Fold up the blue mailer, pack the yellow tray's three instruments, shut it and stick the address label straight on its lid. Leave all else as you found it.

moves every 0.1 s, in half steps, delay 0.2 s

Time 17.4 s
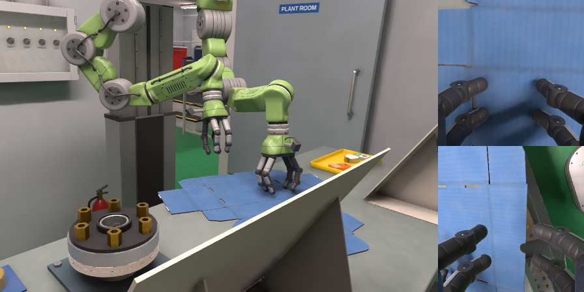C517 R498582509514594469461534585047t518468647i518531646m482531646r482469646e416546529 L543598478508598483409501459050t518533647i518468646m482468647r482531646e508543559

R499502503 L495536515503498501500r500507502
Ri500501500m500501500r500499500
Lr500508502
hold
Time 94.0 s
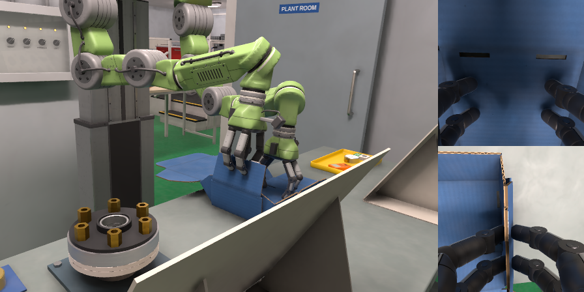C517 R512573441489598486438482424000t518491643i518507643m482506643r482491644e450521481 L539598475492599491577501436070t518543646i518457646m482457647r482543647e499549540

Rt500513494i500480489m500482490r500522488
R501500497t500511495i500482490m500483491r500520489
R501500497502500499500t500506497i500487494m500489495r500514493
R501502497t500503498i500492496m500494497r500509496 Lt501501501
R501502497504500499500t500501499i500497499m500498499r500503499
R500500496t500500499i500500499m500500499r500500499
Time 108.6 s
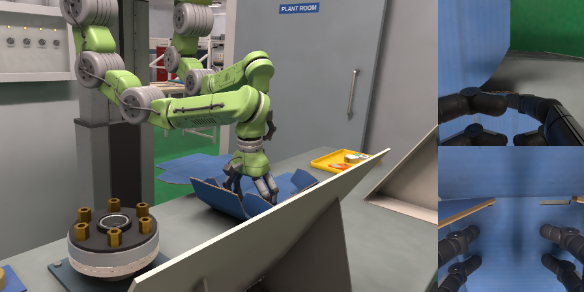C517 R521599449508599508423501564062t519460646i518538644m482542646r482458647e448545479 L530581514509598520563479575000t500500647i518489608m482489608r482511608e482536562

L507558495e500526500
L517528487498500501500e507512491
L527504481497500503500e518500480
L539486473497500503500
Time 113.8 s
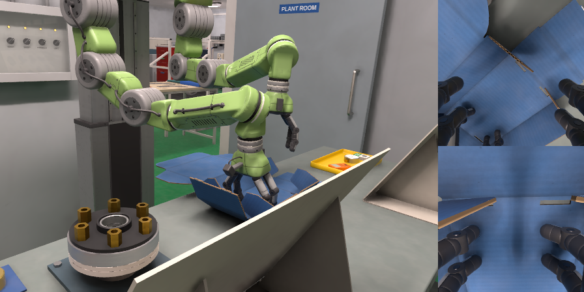C517 R521599449508599508423501564062t519461646i518538644m482542646r482458647e448546479 L537570489496600496600505506096t519556647i518444647m482444647r482556647e493527549

L523496504494546500500t500504499i500496499m500495499r500504499
L524496502494546500500t500498500
L520500503493548498500t500495500i500508500m500509500r500492500
L521500505493548498500t500486500i500521499m500522499r500479499
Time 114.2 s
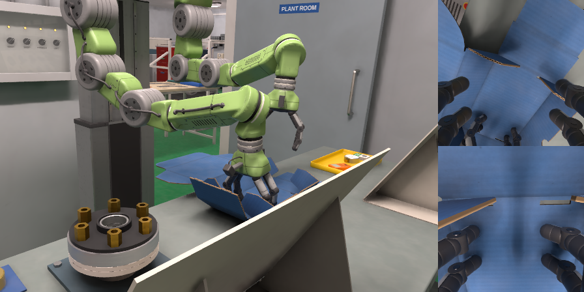C517 R521599449508599508423501564062t519461646i518538644m482542646r482458647e448546479 L541569490494600492596504472090t519554646i518448647m482448647r482552647e495526549

L521500505493546498500t500495500i500503500m500503500r500497500
Re490496502 L521500505493546498500i500498500m500497500r500502500e515506499
L521500505495546498500t500502500i500496500m500495500r500504500e515510499
Re490506502 L522502507494546496500t500499500e510500503
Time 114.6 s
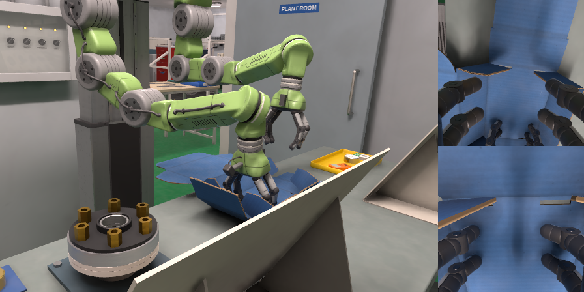C517 R521599449508599508423501564062t519461646i518538644m482542646r482458647e448546479 L545568491492599490581500442069t519544647i518459647m482460647r482541647e497525550

L520504508494546496500t500496500i500504500m500504500r500496500
L520504508493548494500t500495500i500503500r500497500
L520504508493546494500t500495499i500508499m500508499r500492499
L518504508493546494500t500498500i500502500m500502500r500498500
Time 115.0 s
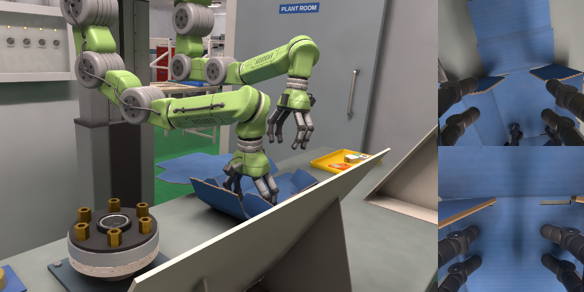C517 R521599449508599508423501564062t519461646i518538644m482542646r482458647e448545479 L549569493491599488557496418069t519543647i518458647m482458647r482542647e500525550

L518504508493546494500t500495500i500504500m500504500r500496500e508502504
Re490508502 L519508510494546496500i500505500m500506500r500495500e510512503
L519508510494548496500t500490499i500515498m500516498r500485498e513512501
L520506508493548494500t500497500i500503500m500503500r500497500e511502502
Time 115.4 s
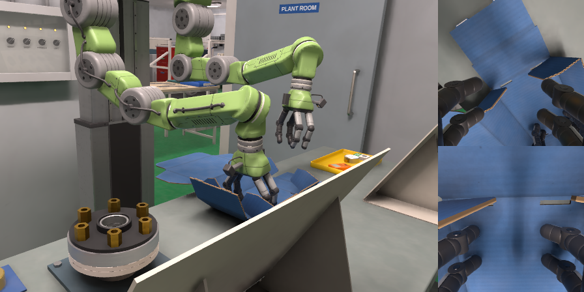C517 R521599449508599508423501564062t519461646i518538644m482542646r482458647e448545479 L553569495491599486527489404059t519538646i518463646m482463647r482537647e501524551

Re492514501 L518508508493546494500t500495499i500506499m500506499r500494499e507494506
L517510511493546494500t500489498i500514497m500514497r500486497
L517510511494546496500t500496501i500502501m500502501r500498501
L516510509494546496500t500500501i500499501m500499501r500501501
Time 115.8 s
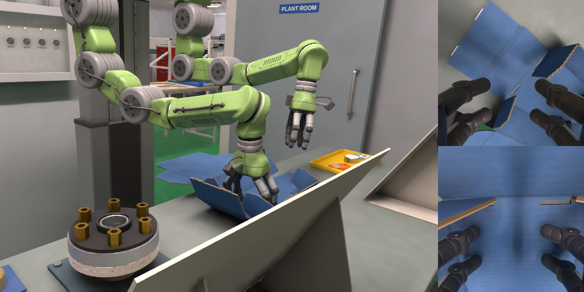C517 R521599449508599508423501564062t519461646i518538644m482542646r482458647e448544479 L556571497490598485493484401043t519531646i518472646m482472646r482528646e503525551

L516510509493546494500t500497500i500504500m500504500r500496500
L516510509493546494500t499500500i500500501m500500501r500500501
L516512509494546496500t500496499i500506499m500506499r500494499
L517516511494540496500t500500501i500499501m500498501r500501501
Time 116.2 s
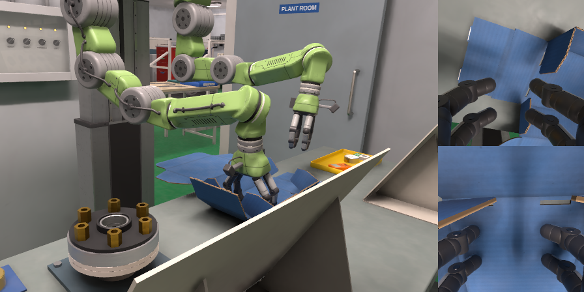C517 R521599449508599508423501564062t519461646i518538644m482542646r482458647e448545479 L560572500488598484461481410031t519525646i518478646m482478646r482522646e505523552

L521524516496532495500t500498500i500503499m500503499r500497499
L529544526497518497500t500493498i500510497m500509497r500490497
L535562532t500499500i500500501m500499500r500500501
L531562531500500500500t500501501i500495502m500495502r500505502
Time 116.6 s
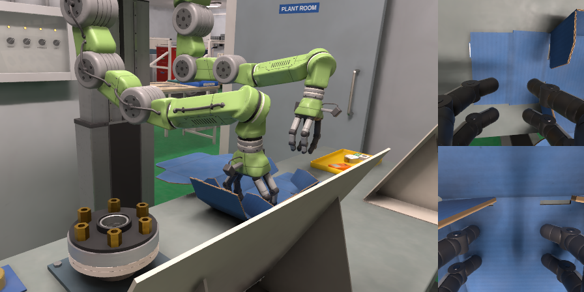C517 R521599449508599508423501564062t519461646i518538644m482542646r482458647e448545479 L563576503487598484438480424028t518524646i518480646m482480646r482520646e507523553

L524548523m500493502r500507502
L512528510
hold
hold
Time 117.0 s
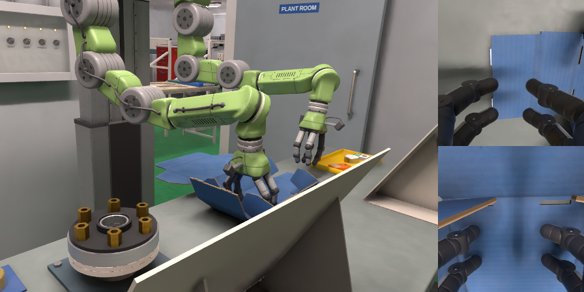C517 R521599449508599508423501564062t519461646i518538644m482542646r482458647e448545479 L569588509486598484437479425029t518523646i518478647m482478646r482522647e510527555

L499500498
hold
hold
L503514501
L504530505500498500500
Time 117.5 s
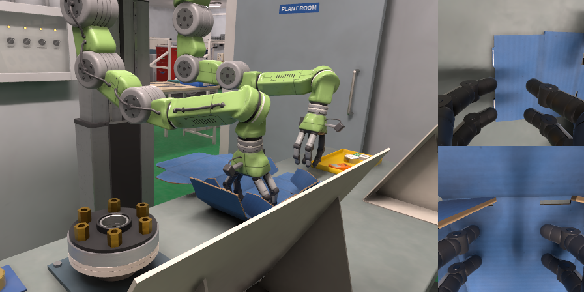C517 R521599449508599508423501564062t519461646i518538644m482542646r482458647e448545479 L569588509487598484437479425030t518523647i518477647m482477646r482523647e510528555

L503540507
L500544506500498500500
L501538502
L499530496
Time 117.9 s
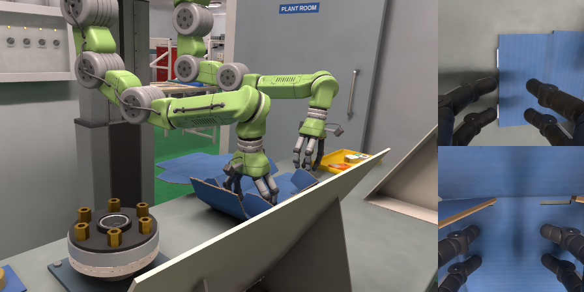C517 R521599449508599508423501564062t519461646i518538644m482542646r482458647e448545479 L569593511487598484438479425030t518523647i518477647m482477646r482523647e510530556

L498518494
hold
hold
L492504490i500499500
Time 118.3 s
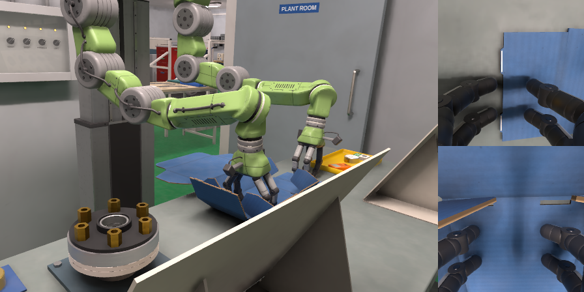C517 R521599449508599508423501564062t519461646i518538644m482542646r482458647e448545479 L569599511487598484438479424029t518523647i518478647m482477646r482523647e509532556

L487504483
L483504478
L486502480m500499501
L487498483
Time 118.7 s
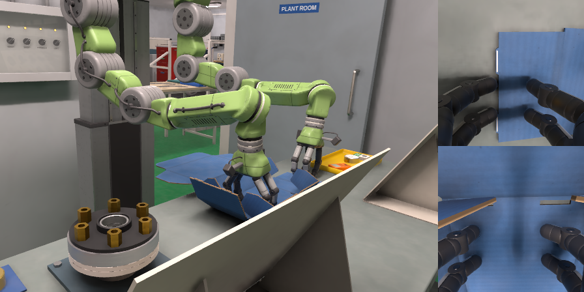C517 R521599449508599508423501564062t519461646i518538644m482542646r482458647e448545479 L568599509488598484438479424030t518523647i518477646m482477646r482523647e508533556

L491492486m500503500
L491486488i500504499m500506499
L491478488i500507499m500509499
L488474485i500509498m500510498
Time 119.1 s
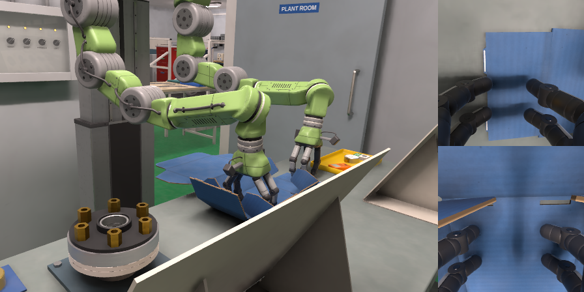C517 R521599449508599508423501564062t519461646i518538644m482542646r482458647e448544479 L566598507488598484438480424035t518523647i518472648m482471648r482523647e507533555

L484468480i500510498m500512497
L477466472i500512497m500514497
L472466466i500514497m500515496
L469474462i500516496m500518496
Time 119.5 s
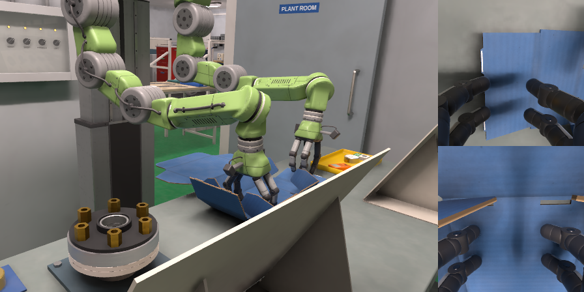C517 R521599449508599508423501564062t519461646i518538644m482542646r482458647e448544479 L566592506488598484438481424037t518523647i518470648m482469648r482523647e507531555

L472482466i500518496m500520495
L485492482i500518496m500520495
L505502507i500514497m500517496
L523512528m500509498
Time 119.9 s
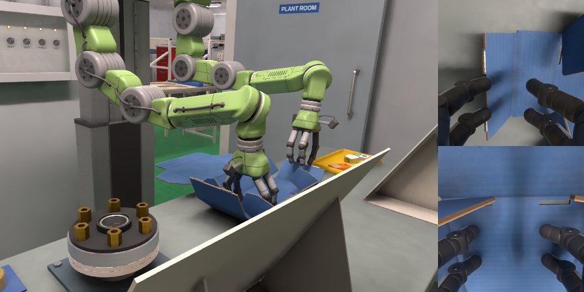C517 R521599449508599508423501564062t519460646i518537644m482542646r482458647e448544479 L562584501489598485438482424032t518523647i518475647m482474646r482523647e505528553

L533520537i500501500m500504500
L533536537i500493502m500493503
L526550531i500490503m500489504
L514552516i500491502m500490502
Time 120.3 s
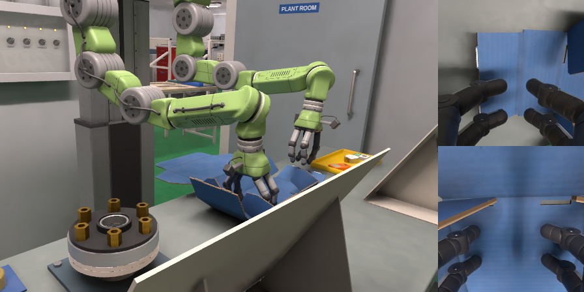C517 R521599449508599508423501564062t519461646i518538644m482542646r482458647e448545479 L565586505487598484438479424019t518523647i518488644m482489643r482523647e507528554

L504546500m500494501
L499530496
L499512496
hold
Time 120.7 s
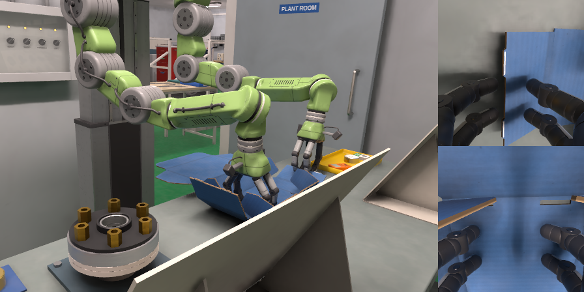C517 R521599449508599508423501564062t519461646i518538644m482542646r482458647e448545479 L568595510487598484438479424029t518523647i518478646m482479646r482523647e509532556

hold
hold
L492502484
L481500473
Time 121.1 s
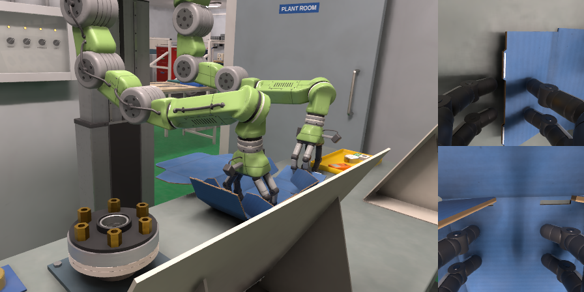C517 R521599449508599508423501564062t519461646i518538644m482542646r482458647e448545479 L568597510487598484438479424030t518523647i518478646m482478646r482523647e508532556

L478494470
L482486475r500499500
Re492514501 L489478481t500496499i500505499m500506499r500494499e495484493
L493476486t500493498i500510497m500511497r500489497
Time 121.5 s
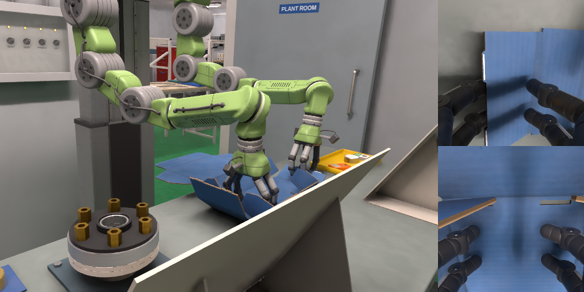C517 R521599449508599508423501564062t519461646i518538644m482542646r482458647e448545479 L565596505487598484438479424030t518523647i518477646m482477647r482523647e507533555

L493478488t500490497i500515495m500515495r500485495
L494486489t500495498i500508497m500509497r500492497
L494490489t500496499i500507498m500507498r500494498
L494490489t500501500i500500501m500501499r500501500
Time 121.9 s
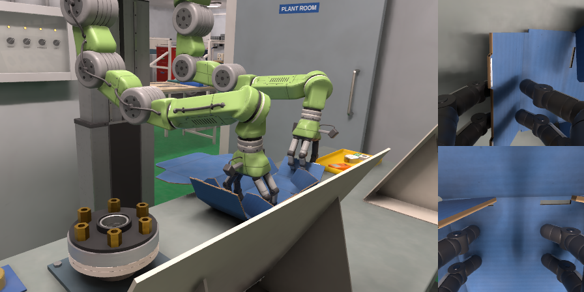C517 R521599449508599508423501564062t519461646i518538644m482542646r482458647e448545479 L563591503487598483438479424011t518515644i518488643m482488644r482511643e506530554

L495492491t500499499i500503499m500504498r500498499
L497496493t500501501i500499501m500500499r500502501
L499498496499500503500t500499500i500503499m500503499r500499500
L499500496497500503500t500501501i500499501m500500501r500502501
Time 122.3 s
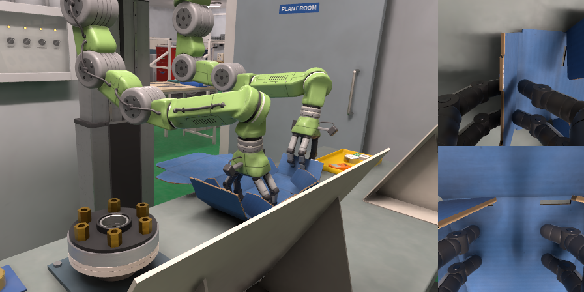C517 R521599449508599508423501564062t519461646i518538644m482542646r482458647e448545479 L562589502487598484438479424008t518513643i518490643m482490643r482509642e505529553

L501500497495500504500t500498499i500503498m500504499r500498499
L502502499495500504500t500501500i500499500m500501500r500501500
L502500499497500503500t500499499i500503498m500504498r500498499
Lt500498499i500504498m500504498r500498499
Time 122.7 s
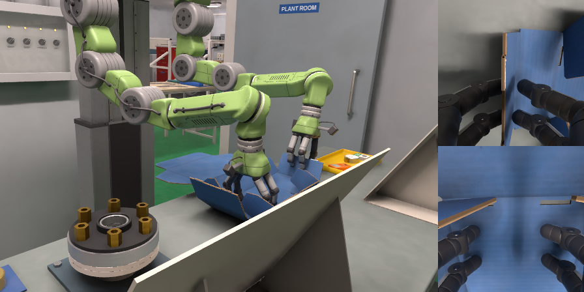C517 R521599449508599508423501564062t519461646i518538644m482542646r482458647e448545479 L562589501485597481438476425008t518513644i518489643m482490643r482509642e506529554

L498492494502500499500t500494499i500508498m500509497r500493498
L494482489507500495500m500508498
L487468481514500491500t500496499i500507498r500493498
L482458475519500487500t500497500m500507498
